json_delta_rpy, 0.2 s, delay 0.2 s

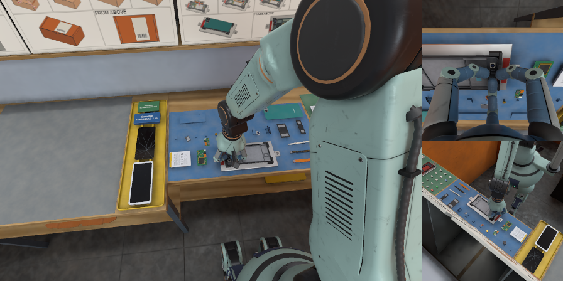R 368 105 846, 0 0 -100, 51 86 0, 11, tips 0 -15 134, 11 8 133, -10 5 132. Base. Camera 42 203 1488, 53 -6 -85, -10 -99 0

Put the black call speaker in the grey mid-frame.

{"arm": {"position": {"x": 0.0, "y": 0.0, "z": 7.9}, "grip": 0.09, "index": {"index_x": -0.9, "index_y": -1.1, "index_z": -0.5}, "middle": {"middle_x": -1.0, "middle_y": 1.3, "middle_z": 0.0}}}
